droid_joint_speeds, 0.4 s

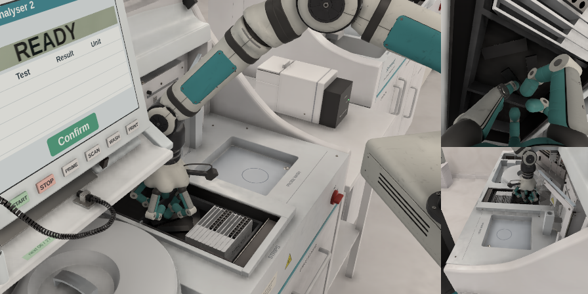R joints -57 64 75 1 41 -50, 406 530 20, -1 1 -100, -27 96 1, 20, tips 0 1 146, 26 -8 108, 16 22 108, -16 22 109, -26 -8 108. Torso joints 878. Camera -553 695 792, 82 -24 -52, -26 -96 4

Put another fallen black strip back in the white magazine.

[0.02, 0.01, -0.02, -0.22, 0.03, 0.11, 0.87, 0.000, 0.000, 0.000, 0.000, 0.000, 0.000, 0.000, 0.000, 0.000, 0.000, 0.000, 0.000, 0.000, 0.000, 0.000, 0.000]
